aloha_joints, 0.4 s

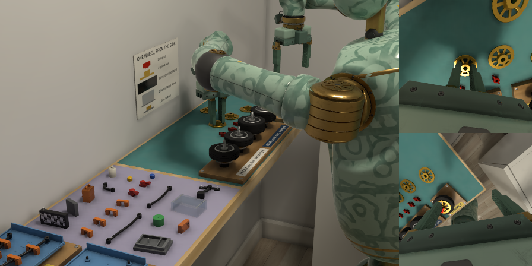R joints 138 61 -108 109 -111 118 -155, 482 -313 131, 0 0 -100, -32 -95 0, 110. L joints 110 -5 -96 57 132 -105 70, 580 -54 17, -1 -1 -100, -42 -91 1, 19. Torso joints 196. Camera -271 1196 558, 55 -75 -36, -81 -59 -1
[1.922, -0.083, -1.680, 1.003, 2.303, -1.841, 1.226, 0.17, 2.409, 1.067, -1.878, 1.905, -1.945, 2.059, -2.700, 1.00, 0.196]

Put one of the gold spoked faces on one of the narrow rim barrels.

[1.946, -0.050, -1.677, 1.060, 2.324, -1.853, 1.254, 0.09, 2.410, 1.066, -1.878, 1.906, -1.945, 2.060, -2.699, 1.00, 0.196]
